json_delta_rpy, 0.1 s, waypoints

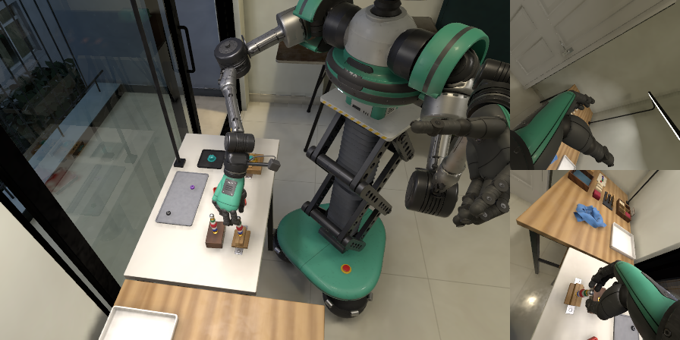R 526 2 127, -14 -8 -99, 88 45 -16, 21, tips 15 29 124, 24 65 125, 6 64 125, -10 40 66, -21 40 59. L 477 416 612, 95 -30 6, -30 -90 31, 96, tips 15 12 123, 21 -106 124, 4 -106 125, -13 -107 122, -28 -104 102. Camera 821 504 912, -41 -56 -72, -78 62 -4

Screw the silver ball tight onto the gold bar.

{"right": {"position": {"x": 2.0, "y": 0.0, "z": -3.2}, "rotation": {"roll": -0.4, "pitch": 0.7, "yaw": 36.4}, "grip": 0.21, "thumb": {"thumb_x": -0.1, "thumb_y": 0.4, "thumb_z": -0.3}, "index": {"index_x": 0.3, "index_y": -0.6, "index_z": -0.2}, "middle": {"middle_x": 0.0, "middle_y": 0.1, "middle_z": 0.0}, "ring": {"ring_x": 0.0, "ring_y": -0.1, "ring_z": -1.0}, "little": {"little_x": 0.5, "little_y": -0.9, "little_z": 0.7}}, "left": {"position": {"x": -0.8, "y": 0.9, "z": 0.0}, "rotation": {"roll": 0.0, "pitch": 0.2, "yaw": 0.0}}}
